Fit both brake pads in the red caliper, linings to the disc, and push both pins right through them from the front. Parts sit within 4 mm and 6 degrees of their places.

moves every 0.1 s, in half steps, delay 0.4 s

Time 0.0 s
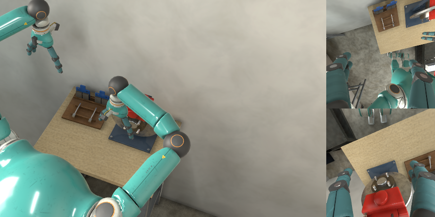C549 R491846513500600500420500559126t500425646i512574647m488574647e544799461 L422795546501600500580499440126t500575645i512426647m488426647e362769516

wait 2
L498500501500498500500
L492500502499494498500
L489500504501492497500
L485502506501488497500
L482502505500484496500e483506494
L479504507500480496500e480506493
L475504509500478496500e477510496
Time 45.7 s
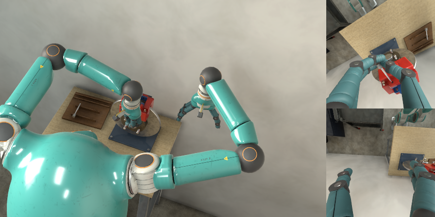C549 R568816503500600500402500522126t500425646i512574647m488574647e596774435 L505837511502598517436488576000t500507644i512502642m488487647e435772529

L503500505
L501498506
L502498508
L501498511
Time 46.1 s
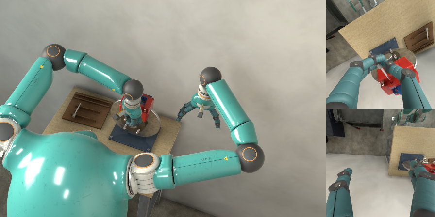C549 R568816503500600500402500522126t500425646i512574647m488574647e596774435 L506837512502599517435488575000t500507644i512502642m488487647e435773529

L502498512
L503500514
L503500514
L504500516
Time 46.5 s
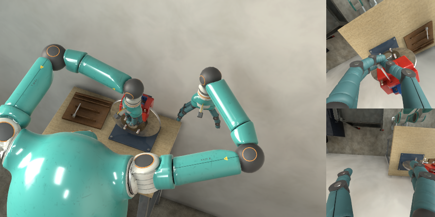C549 R568816503500600500402500522126t500425646i512574647m488574647e596774435 L506837514502599517436488576000t500507645i512502642m488487647e435773529

L504500516
L504500516
L503500514
L503500514
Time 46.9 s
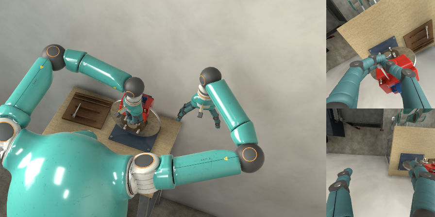C549 R568816503500600500402500522126t500425646i512574647m488574647e596774435 L507837515502599517436488576000t500507645i512502642m488487647e435774529

L504500516
L504500516
L504500516
L504500516
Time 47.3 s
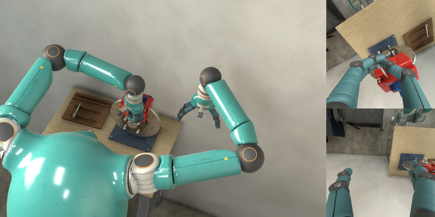C549 R568816503500600500402500522126t500425646i512574647m488574647e596774435 L507837518502599517436488576000t500507645i512502642m488487647e435774529

L503500514
L503500514
L504500516
L502502517
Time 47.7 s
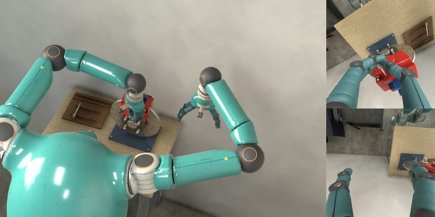C549 R568816503500600500402500522126t500425646i512574647m488574647e596774435 L508837520502599517436488576000t500507645i512502642m488487647e435774529

L502502517
L504500516t500481491m500529484
L504500516
L502500515
